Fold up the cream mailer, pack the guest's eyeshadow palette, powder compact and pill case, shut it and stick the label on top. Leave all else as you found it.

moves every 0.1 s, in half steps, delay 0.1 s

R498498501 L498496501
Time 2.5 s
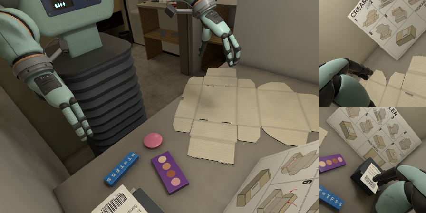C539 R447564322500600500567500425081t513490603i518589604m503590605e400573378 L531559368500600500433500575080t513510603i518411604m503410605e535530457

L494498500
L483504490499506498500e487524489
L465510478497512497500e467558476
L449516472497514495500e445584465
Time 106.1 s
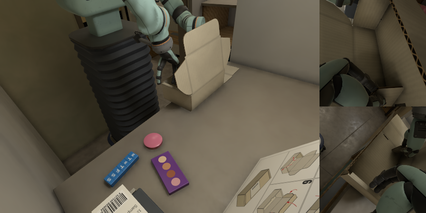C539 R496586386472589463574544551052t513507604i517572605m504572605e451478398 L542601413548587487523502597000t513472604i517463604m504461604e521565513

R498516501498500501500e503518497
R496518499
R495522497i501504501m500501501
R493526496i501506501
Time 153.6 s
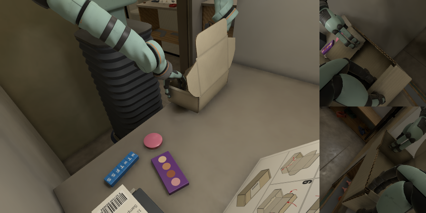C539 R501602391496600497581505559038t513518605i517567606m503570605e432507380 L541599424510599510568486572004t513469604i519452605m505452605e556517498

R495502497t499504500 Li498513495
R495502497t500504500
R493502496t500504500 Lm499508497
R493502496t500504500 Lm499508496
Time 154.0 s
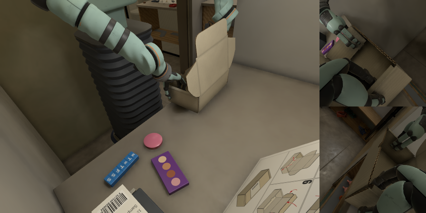C539 R500603390496600497581505559033t513523605i517567606m503570605e431508379 L541599424510599510568486572004t513469605i518452605m505452605e556517498

R493502498 Li498514494
R493504498t500503500
R495504497t500504500
hold
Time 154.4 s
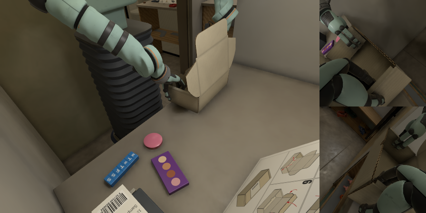C539 R499604389496600497581505559030t513526605i517567606m503570605e431509379 L541599424510599510568486572004t511470605i515452605m503452605e556517498

Rt500504500 Lt502481493
Rt500504500
Rt500504500
Rt500504500
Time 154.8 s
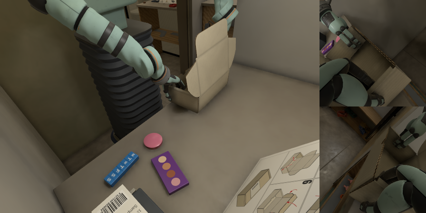C539 R499604389496600497581505559025t513531605i517567606m503570605e431509379 L541599424510599510568486572004t511470605i515453605m503452605e556517498

Rt500504500 Lt503481493
Rt500504500 Li502513495
Rt500504498i500496499m501498500
Rt501513493i500489498m501494499
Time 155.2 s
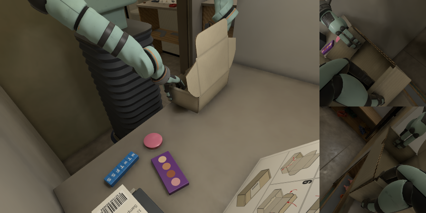C539 R499604388496600497581505559021t513535605i517567606m503570605e431509379 L541599424510599510568486572004t512470605i516453605m503453605e556517498

Rt502518491i500485497m500493499
R496496501m500494499 Li500513494
Rt502516492i500490498m500495499 Lt503480492m501507496
Rt502517491i500490497m500496499
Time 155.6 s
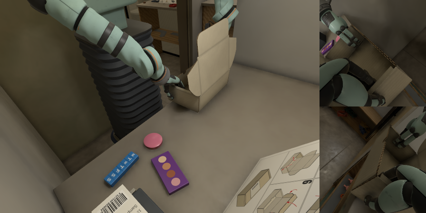C539 R499604388496600497581505559007t513542601i518558604m503563604e431509379 L541599424510599511568485572004t512470605i518453605m503453605e556517498

Rt503518490i499488497
Rt503519489i499486496m500495499 Li499511495m501506497
hold
Rt503520489m500495499 Lm500505497
Rm500495499 Lt501479491m500505497
R501498504499500502500i500486496
R501502504495500503500 Li497510495
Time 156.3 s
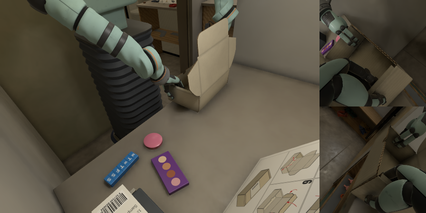C539 R499604388496600497581505559005t513542602i517558604m503562604e431509379 L541599424510599511568485572004t514470605i520453605m504453605e556517498

R501504504493500504500 Lt500479491m500505498
R501504504493500506500
R499506504494500508500 Li498511496
R499508504493500506500 Li498511496
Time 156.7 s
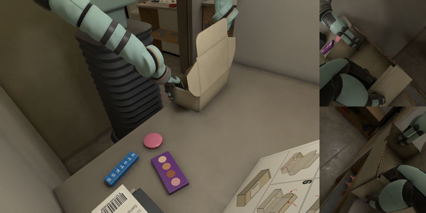C539 R499605388492599492580511559005t513542602i518557604m503561604e435507381 L541599424510599511568485572004t513470604i519453605m504453605e556517498

R499508502495500505500 Lt501479492m500505498
R499508502
Lm499505498
hold
